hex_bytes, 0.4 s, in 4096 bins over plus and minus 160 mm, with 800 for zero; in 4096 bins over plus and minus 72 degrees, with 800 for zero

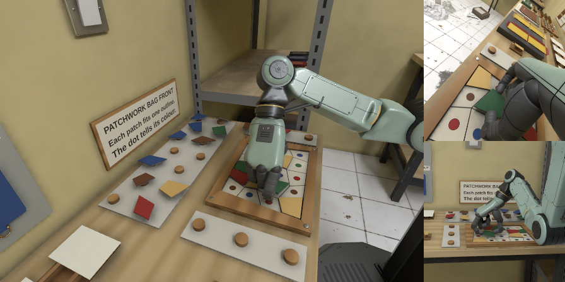R 128 381 396, 12 99 2, -41 7 -91, 23, tips 22 26 130, 23 84 130, 8 54 76, -13 51 68. Base. Camera 384, -2 53 85, 100 4 0

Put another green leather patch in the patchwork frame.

7FD7FF813803802809EE3800800800800811804800800800800800800800800800
